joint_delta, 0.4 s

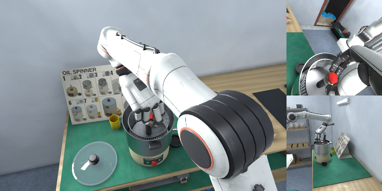R joints -27 36 65 -69 150 105, 554 199 265, 0 2 -100, -78 -63 -1, 40, tips 21 36 176, 34 96 178, 9 97 178, -14 59 92, -31 55 84. Torso joints 523. Base. Camera 147 224 789, 70 -2 -71, -7 -100 -4

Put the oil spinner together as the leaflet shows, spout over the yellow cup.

R421366703520151362501t499499500i499500499m500500500r500499502l500500500 B500500500
